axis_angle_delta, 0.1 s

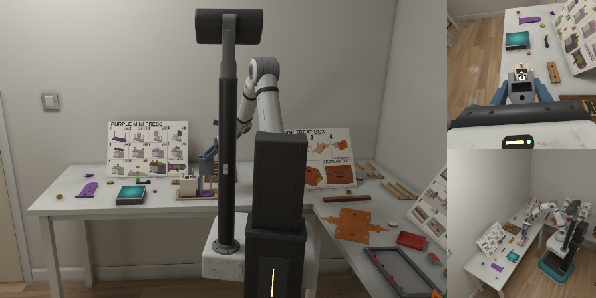R 448 320 183, -17 71 -68, 97 23 0, 53. Base. Camera -1060 16 711, 94 14 -30, 15 -99 1

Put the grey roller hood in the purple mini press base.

position: 0.0 0.0 -0.4; gripper: 4.3
